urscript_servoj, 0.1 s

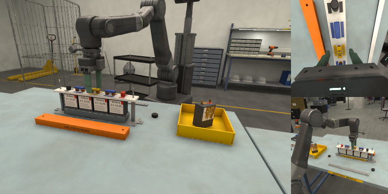R joints -7 42 58 0 81 -106, 660 11 128, 0 0 -100, -92 -40 0, 63. Torso joints 375. Base. Camera 1039 566 321, -75 -58 -33, -62 78 3
servoj([-0.1281, 0.7255, 1.0073, -0.0009, 1.4095, -1.8538])
rq_move(109)
set_torso([0.375])
set_base([0.000, 0.000, 0.0000])

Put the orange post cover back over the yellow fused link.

servoj([-0.1358, 0.7525, 0.8966, -0.0009, 1.4941, -1.8462])
